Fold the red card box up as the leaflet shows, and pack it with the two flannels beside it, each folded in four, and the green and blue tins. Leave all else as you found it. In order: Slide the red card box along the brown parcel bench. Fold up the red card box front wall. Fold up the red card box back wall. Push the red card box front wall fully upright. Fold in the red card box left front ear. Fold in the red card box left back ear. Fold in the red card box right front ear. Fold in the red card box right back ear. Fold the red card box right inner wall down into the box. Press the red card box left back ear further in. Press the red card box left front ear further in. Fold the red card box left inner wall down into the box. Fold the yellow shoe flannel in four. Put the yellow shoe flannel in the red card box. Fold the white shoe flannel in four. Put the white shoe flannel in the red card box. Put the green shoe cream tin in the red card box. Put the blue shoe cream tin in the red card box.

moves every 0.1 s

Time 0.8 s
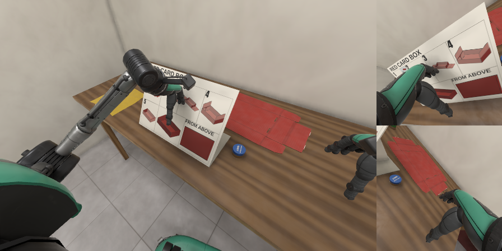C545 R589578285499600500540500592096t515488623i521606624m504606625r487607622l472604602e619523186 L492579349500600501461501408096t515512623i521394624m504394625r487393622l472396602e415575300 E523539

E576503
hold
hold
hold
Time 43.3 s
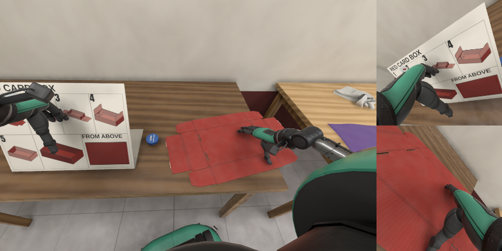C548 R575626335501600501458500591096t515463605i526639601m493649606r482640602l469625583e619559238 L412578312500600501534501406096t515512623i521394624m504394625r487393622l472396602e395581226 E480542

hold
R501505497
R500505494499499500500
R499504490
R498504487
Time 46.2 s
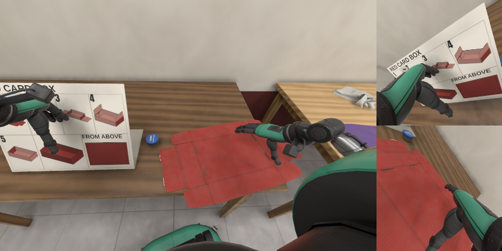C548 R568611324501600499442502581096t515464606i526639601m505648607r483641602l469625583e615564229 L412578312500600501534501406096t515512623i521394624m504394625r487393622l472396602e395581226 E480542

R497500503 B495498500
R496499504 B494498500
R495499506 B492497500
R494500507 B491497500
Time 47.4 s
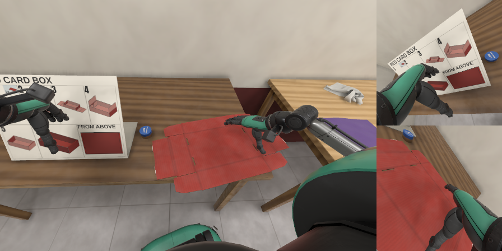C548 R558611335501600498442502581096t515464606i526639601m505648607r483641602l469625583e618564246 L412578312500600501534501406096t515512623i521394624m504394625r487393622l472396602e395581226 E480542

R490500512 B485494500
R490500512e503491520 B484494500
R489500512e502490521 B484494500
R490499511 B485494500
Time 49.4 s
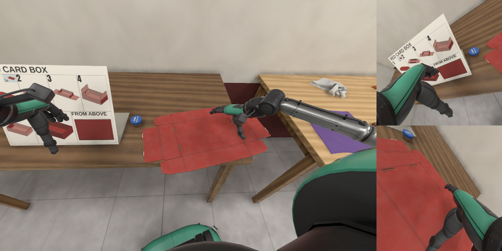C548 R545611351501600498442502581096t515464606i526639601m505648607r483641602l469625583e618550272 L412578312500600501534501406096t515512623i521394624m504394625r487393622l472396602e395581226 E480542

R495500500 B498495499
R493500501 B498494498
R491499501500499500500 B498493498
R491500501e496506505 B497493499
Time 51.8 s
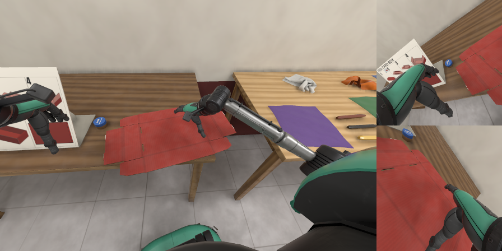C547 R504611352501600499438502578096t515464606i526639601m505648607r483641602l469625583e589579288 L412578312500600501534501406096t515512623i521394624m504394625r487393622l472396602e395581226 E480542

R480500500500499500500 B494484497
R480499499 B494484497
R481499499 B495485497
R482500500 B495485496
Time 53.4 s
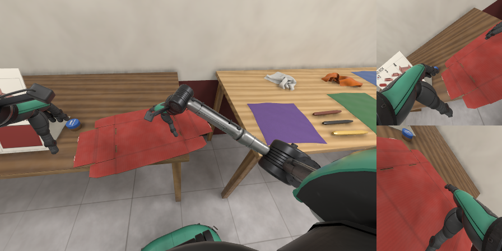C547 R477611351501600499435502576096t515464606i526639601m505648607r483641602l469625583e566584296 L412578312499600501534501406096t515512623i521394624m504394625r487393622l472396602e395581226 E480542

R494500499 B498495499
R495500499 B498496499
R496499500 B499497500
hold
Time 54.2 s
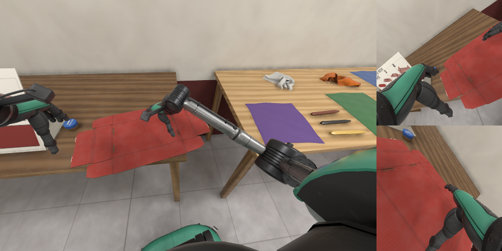C547 R475611351501600499435502576096t515464606i526639601m505648607r483641602l469625583e564584297 L412578312500600501534501406096t515512623i521394624m504394625r487393622l472396602e395581226 E480542

hold
E512500
E537500
E563500
E576500
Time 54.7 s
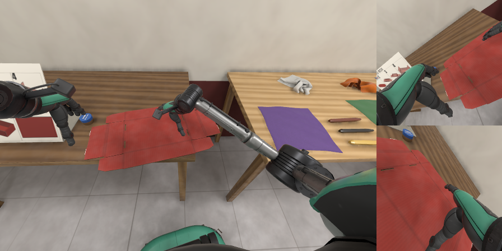C548 R490611353501600499445502583096t515464606i526639601m505648607r483641602l469625583e572584288 L422578322500600501523501403096t515512623i521394624m504394625r487393622l472396602e395581238 E487542

E565500
hold
hold
hold
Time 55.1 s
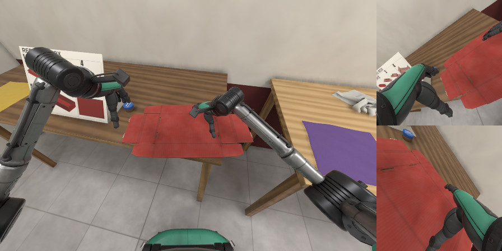C548 R516611352501600498464502593096t515464606i526639601m505648607r483641602l469625583e583584272 L444578337500600501501501400096t515512623i521394624m504394625r487393622l472396602e399580260 E499542

hold
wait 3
Rt503502502
Rt530521511i500501499m500501500r500500499
Rt557553507i500503497m500503498r500501498l499500500
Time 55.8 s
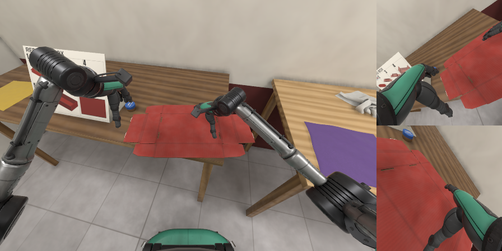C548 R518611352501600498465502594096t524469610i526639601m505649607r483640602l469625583e583584271 L445578337500600501500501400096t515512623i521394624m504394625r487393622l472396602e400580261 E500542

Rt562584488i501504496m500504496r500503497l496499501
Rt531599466m500504496r500504496l493498502
Rt490587461l492498501
Rt473554475
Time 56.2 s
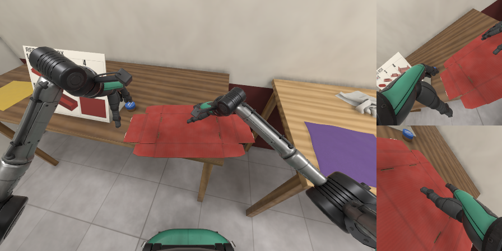C548 R518611352501600498465502594055t582579584i527643597m505654602r483644598l463623585e583584271 L445578337500600501500501400096t515512623i521394624m504394625r487393622l472396602e400580261 E500542

Rt479524489i499498503m500499501
Rt491500504i494480518m499480515r500494506l499499501
Rt492482513i490448530m499437523r501459522l501484513
Rt483467514i491421524m500403494r505413508l509441516
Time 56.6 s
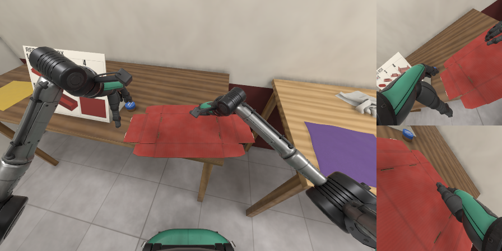C548 R518611352501600498465502594013t559595582i520620617m504626621r483631609l460618589e583584271 L445578337500600501500501400096t515512623i521394624m504394625r487393622l472396602e400580261 E500542

Rt471458504i497431509m502418457r507408464l516422488
Rt471462496i500461499m504458456r505444447l514441462
Rt480475494l511478461
Rt489487496i500495499m500498493
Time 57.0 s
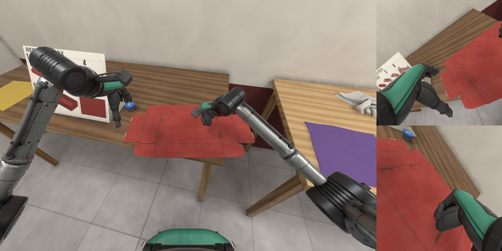C548 R518611352501600498465502594000t527548585i516553626m506543580r490540569l477539566e583584271 L445578337500600501500501400096t515512623i521394624m504394625r487393622l472396602e400580261 E500542

Rt495497496i501496499m500500495r500500497
Rt498499497l500500498
Rt498499498i500497499m500500498 Li498500500m500512501r500507501l500501501
Li496500500m500543488r500533498l502518507
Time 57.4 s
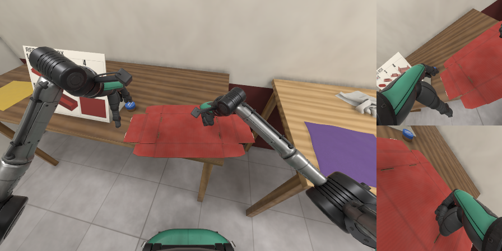C548 R518611352501600498465502594000t522545581i517550625m506543575r490540566l477539560e583584271 L445578337500600501500501400096t515512623i521394624m504394625r488393622l472396602e400580261 E500542

Li495500500m501558464r501561474l505549500
Lm502542455r502553453l507562474
Li498500500m502518467r499527453l504541454
Lr501506475l501514462
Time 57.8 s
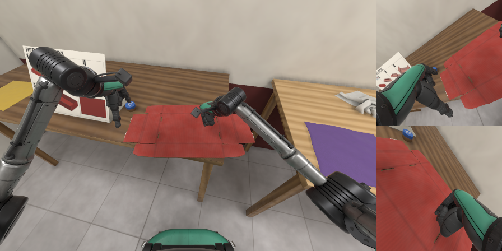C548 R518611352501600498465502594000t521544580i517548625m506543575r490540566l477539560e583584271 L445578337500600501500501400072t515512623i516396624m506455582r489459578l479461580e400580261 E500542

Lm500502493l500500481
Lm500500496r501500498l501500497
R500500500500499500500 L502503498t500495501i500505501m500500497r500500495l501499497
R501502502500497500500 L505510494502500500500t500490502i500510502r500500496
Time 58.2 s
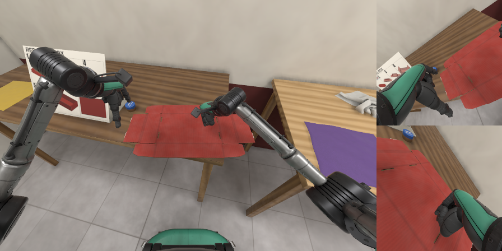C548 R518611352501600498465502593000t521544580i517548625m506543575r490540566l477539560e583584271 L445578337500600501500501400072t515512623i515395624m506457575r490460570l479462562e400581261 E500542

R502503503500494500500 L508517491503500500500t500488501i500511501
R503504503500493500500 L510522489503500500500t500489499i500513495
R503504504500492500500 L512524489504500500500t500490494i500511491
R503505505500491501500 L514525488505500500500t499489487i500512484
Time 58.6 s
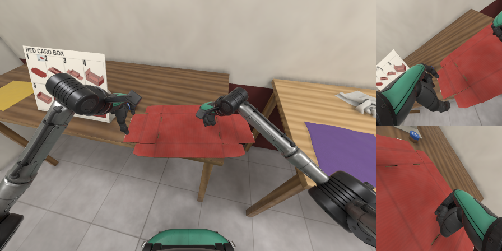C548 R519612354501600498455502589000t521544580i517548625m506543575r490540566l477539560e584583271 L450587333500600506500506400045t515495623i515414621m506457574r490460567l479461560e399585253 E500542

R503506505500491500500 L516526487505500500500t501489484i501509487
R503505504501490500500 L517527487505501500500t500495491i500503493
R503505505501490500500 L518527487505501500500t500495494i500502498
R503506505500490501500 L520526488505500500500t499496499i500503500m500500499r500500499l500500499
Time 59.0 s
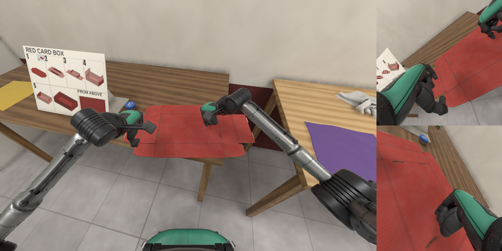C548 R520615356501600499442501582000t521544580i517548625m506543575r490540566l477539560e585582272 L457599328500599514499514401031t516485609i516422608m506457574r490460567l479461560e399588243 E500542

R503506505500490501500 L521525489505500500500t500499498i500501499m500499500l500501500
R503505505500491500500 L522524489505500500500t501497499i501503499
R503505504500491500500 L521523490505500500500t501500499i500499500
R502505504500491500500 L521521491504500499500i500499500
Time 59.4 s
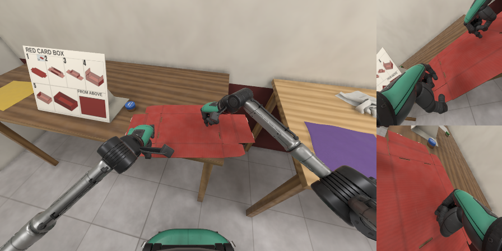C548 R521617358500600499431501572000t521544580i517548625m506543575r490540566l477539560e585581273 L466609324500598521499521402026t516482607i517425607m506456574r490460566l479461560e403592237 E500542

R502504504501492500500 L520518492504500500500m500501500
R502503503501493501500 L518515494503500500500
R502503502500495501500 L514511495502500500500
hold
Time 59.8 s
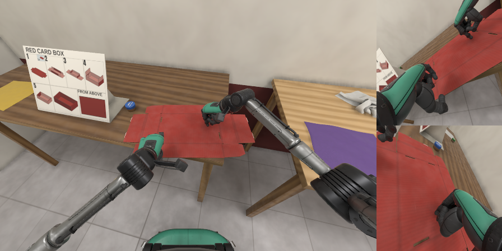C548 R522619360499600500424499565000t521544580i517548625m506543575r490540566l477539560e585580274 L474616321500597525500525403028t516482607i516424607m506457574r490460566l479461560e408596234 E500542

hold
hold
L500500500
R500500500
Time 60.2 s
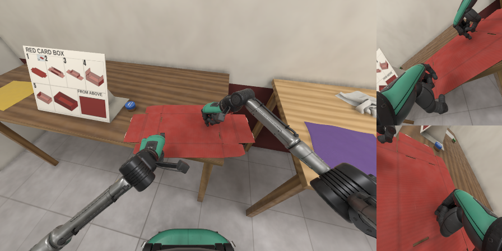C548 R522619360500600500424499565000t521544580i517548625m506543575r490540566l477539560e585580274 L474616321500597526500526403028t516483607i516423607m506457574r490460566l479461560e408596233 E500542

R501503500
R501507499
R501509499
R502509499i500499500
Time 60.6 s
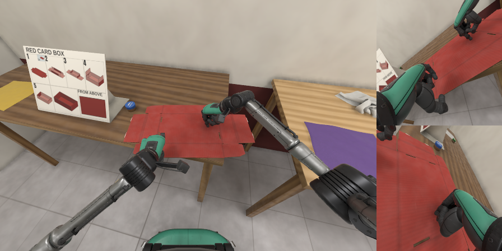C548 R522620360499600501424499565000t521544580i517547624m506543575r490540566l477539560e585580274 L474616321500597526500526403028t516483607i516423607m506457574r490460566l479461560e408596234 E500542

R502509498499500499500
Ri500502501
R501508499
R501507499
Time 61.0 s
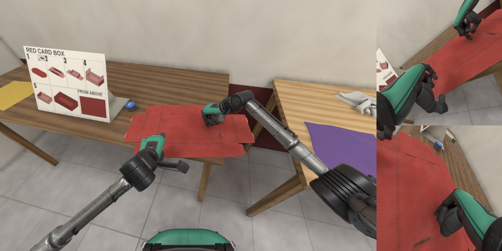C548 R522620360499600501424499565000t521544580i518546624m506543575r490540566l477539560e585580274 L474616321500597526500526403028t516483607i516424607m506457574r490460566l479461560e408596234 E500542

R501507498
Ri499503501
hold
Ri499503501
Ri499504501
hold
L500500501501500500500
R501506499 L500501500502500500500
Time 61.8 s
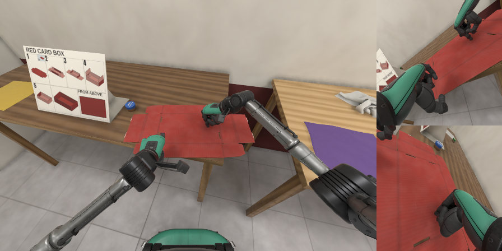C548 R522621360499600501424499565000t521544580i517546624m506543575r490540566l477539560e585580274 L474616321500596527500527404028t516483607i516423607m506457574r490460566l479461560e408596234 E500542

Ri499505502 L500502500503500500500
L500503501505500500500
Ri499506502 L500504501506500500500
Ri499505502 L500506502506500500500
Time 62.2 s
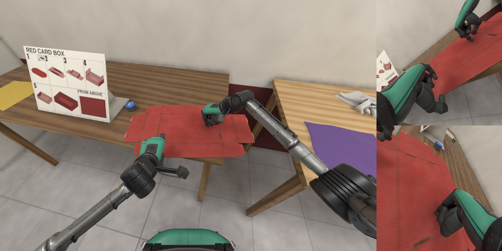C548 R522620360499600501424499565000t521544580i517547624m506543575r490540566l477539560e585580274 L474618321500594534500534406028t516483607i516423607m506457574r490460566l479461560e407595231 E500542

Ri499504501 L500509503507500500500
L500510504508500500500
Ri499505502 L500512504507500500500
Ri499507502 L500514505505500500500e499499497
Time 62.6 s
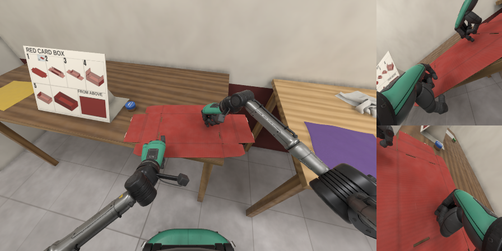C548 R522620360499600501424499565000t521544580i517547624m506543575r490540566l477539560e585580274 L474622323500590543500543410028t516483607i516423607m506457574r490460566l479461560e407595228 E500542

L500515507504500500500
L500512511
Ri498508503 L501507513
Ri499504501 L501502515
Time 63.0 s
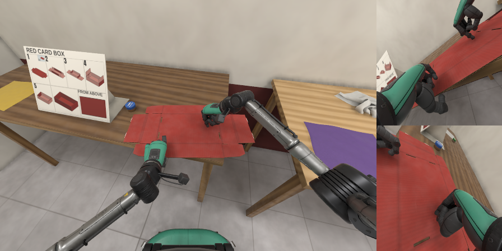C548 R522620360499600501424499565000t521544580i517548624m506543575r490540566l477539560e585580274 L474626328500589546499546411028t516483607i516423607m506457574r490460566l479461560e408596229 E500542

Ri499507502 L500501514
Ri499505501 L499501509
L500500504
hold
Ri499507502
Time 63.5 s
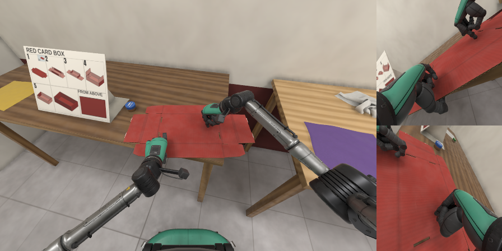C548 R522621360500600501424499565000t521544580i517546624m506543575r490540566l477539560e585580274 L474627331500589546499546411028t516483607i516423607m506457574r490460566l479461560e409597231 E500542

hold
L500497500
Ri499508502 L500494501
L500492501
Ri498508502 L500490501
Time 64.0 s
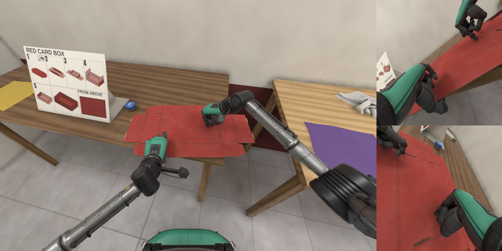C548 R522621360499600501424499565000t521544580i518546624m506543575r490540566l477539560e585580274 L474625331500589546499546411028t516483607i516423607m506457574r490460566l479461560e409596231 E500542

L500489502
Ri498509502 L500488502t499499499
L500487503
R501507499 L500487505
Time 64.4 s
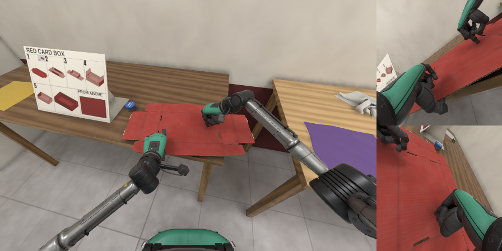C548 R522620360499600501424499565000t521544580i517546624m506543575r490540566l477539560e585580274 L474621331500589546499546411029t516484607i516423607m506457574r490460566l479461560e409596233 E500542

Ri498510503 L500487506e498499509
L501488506t500498498
R501509498 L501490507
R501509498 L501490508
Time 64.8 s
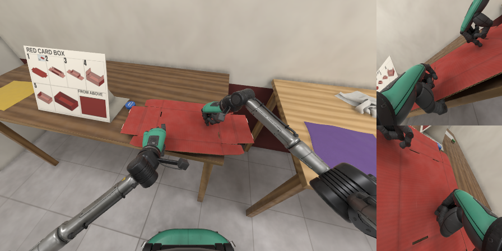C548 R522619361499600501424498565000t521544580i517548625m506543575r490540566l477539560e585580275 L474615334500589546499546411028t515483607i516423607m506457574r490460566l479461560e408596236 E500542

L501492508
R500510499 L502493508t502498498
R500510498
R500510498
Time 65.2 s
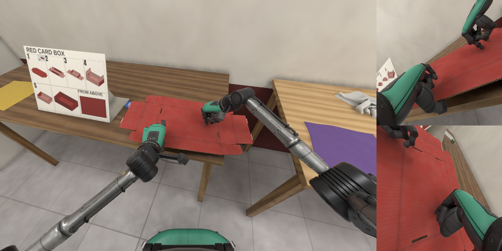C548 R522618361499600501424498565000t521544580i517549625m506543575r490540566l477539560e585580275 L474613336500589546499546411028t515482606i516423607m506457574r490460566l479461560e409596238 E500542

R500510498i499507502
R500509498i499506502
R500508498 Lt503500499
hold
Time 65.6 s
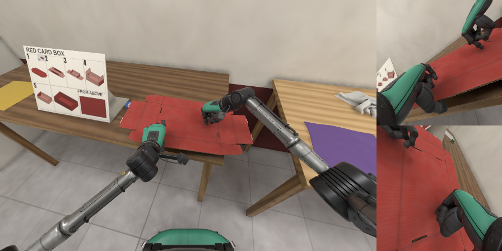C548 R522618361499600501424499565000t521544580i517549625m506543575r490540566l477539560e585580275 L474613336500589546499546411027t516482606i516423607m506457574r490460566l479461560e409596238 E500542

Ri499507502
R500508498 L501499501
hold
R499507498i499505501 L501502498
L501506495
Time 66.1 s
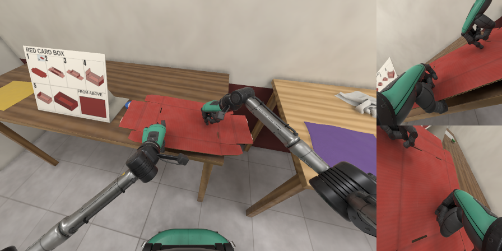C548 R521618360500600501424499565000t521544580i517549625m506543575r490540566l477539560e585580275 L474614335500589546499546411027t517482606i516423607m506457574r490460566l479461560e409596237 E500542

Ri499504501 L501509492t501501499
L501511491
L500514492
L500516494t499501499
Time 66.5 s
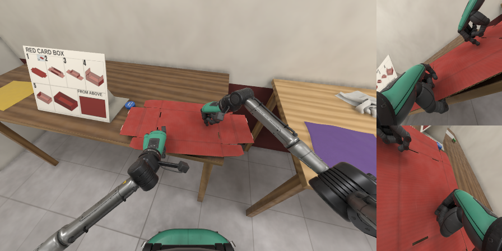C548 R521619360500600500424500565000t521544580i517548624m506543575r490540566l477539560e584580275 L474618332500589546499546411027t518482606i516423607m506457574r490460566l479461560e408596233 E500542

R501504500i499504501 L500516496
Ri499503501 L500515497
R501503500i500502500 L500514498t499502500
R501503500i499500500 L500511499
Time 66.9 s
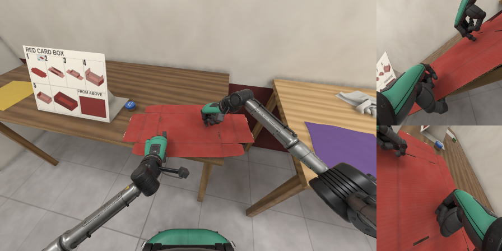C548 R521620360500600500424500565000t521544580i517551625m506543575r490540566l477539560e585580274 L474625331500589546499546411028t517483606i516423607m506457574r490460566l479461560e409597231 E500542

Ri500499500 L500507500t499501500
R501502499i500497499
R501504499i500496499
Ri501496499
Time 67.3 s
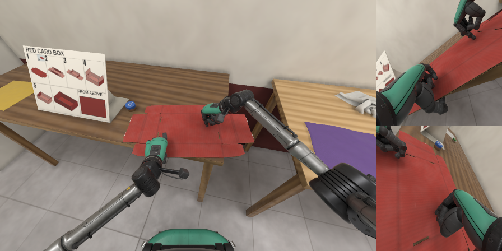C548 R522620360500600500424500565000t521544580i517549625m506543575r490540566l477539560e585580274 L474627331500589546499546411028t516483607i516423607m506457574r490460566l479461560e409597231 E500542

R501504499i501494498
R502504499i501496498
hold
R501500499500499500500i500497499
